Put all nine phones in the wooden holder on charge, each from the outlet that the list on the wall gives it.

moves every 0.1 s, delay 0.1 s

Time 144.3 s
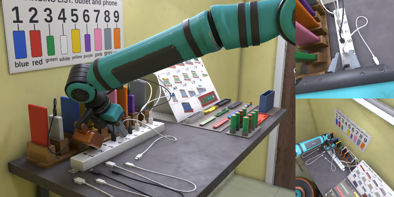C514 R478583485536579550581499442028

R501496498
R497486490
R495475482497500502500
R498472477489500508500
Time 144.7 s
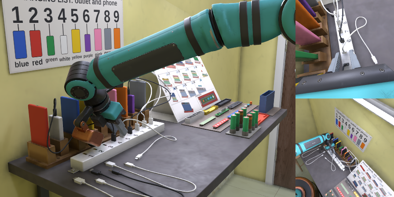C514 R477581483536579550581500442028

R504476478480500515497
R510482481473499519500
R512487484471498521500
R514491485470497521500
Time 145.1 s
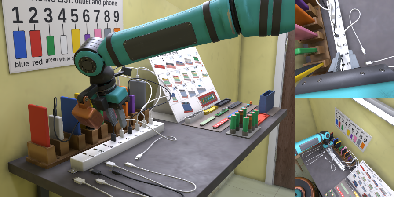C514 R479573476521594529582499443026

R516493486470497520500
R517495487470496520500
R518498488470496519500
R518500489470496519500
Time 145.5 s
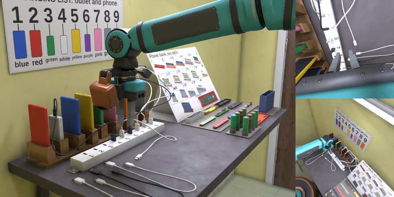C514 R484571471496600493585499447025

R518503490470495518500
R518506491469495518500
R519511492470494517500
R516521494478494512500
